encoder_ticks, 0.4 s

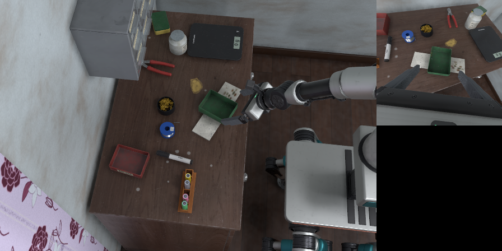R joints -22 20 -34 128 38 2 -20, 524 -122 92, 51 -24 -82, -42 -91 0, 128. Torso joints 160. Camera 577 608 1425, 7 -43 -90, -99 -12 -2
1800,2278,1658,3508,2479,2071,1821,128,160

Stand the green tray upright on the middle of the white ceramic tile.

1623,2244,1486,3549,2457,2099,1858,128,160
